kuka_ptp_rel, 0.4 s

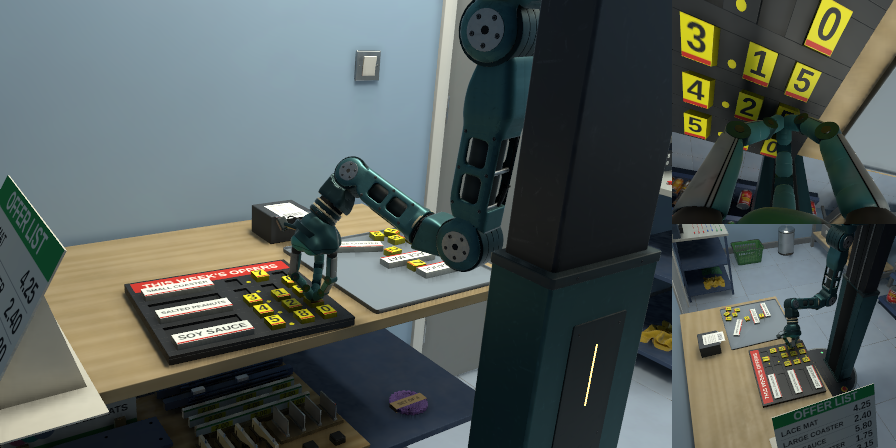R joints -15 -4 113 35 -89 123, 354 141 825, 1 1 -100, -21 -98 -1, 0, tips 0 -7 152, 6 4 152, -6 3 152. Torso joints 708. Base. Camera -674 781 1377, 79 -52 -32, -54 -84 5

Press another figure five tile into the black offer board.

PTP_REL {A1 1.87, A2 5.06, A3 -1.57, A4 0.66, A5 -3.69, A6 0.46}
GRIP(12.0)
SET_thumb({thumb_x 0.0, thumb_y 7.2, thumb_z -4.2})
SET_index({index_x -7.9, index_y -5.5, index_z -6.2})
SET_middle({middle_x 8.4, middle_y -4.5, middle_z -6.4})
